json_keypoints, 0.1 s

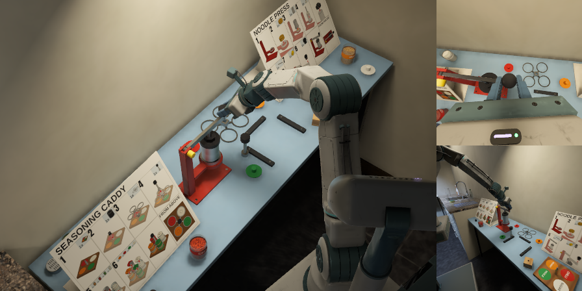R 674 -144 262, 59 24 -77, 38 -93 0, 30. Base. Camera -259 611 1586, 49 -38 -78, -64 -77 -3
{"arm": {"points": [602.9, -172.9, 354.3, 664.7, -121.1, 262.0, 683.7, -167.6, 262.2]}, "base": [0.0, 0.0, 0.000]}

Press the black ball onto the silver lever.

{"arm": {"points": [604.7, -172.7, 351.7, 666.6, -125.2, 258.2, 682.2, -163.4, 258.2]}, "base": [0.1, 0.0, 0.000]}
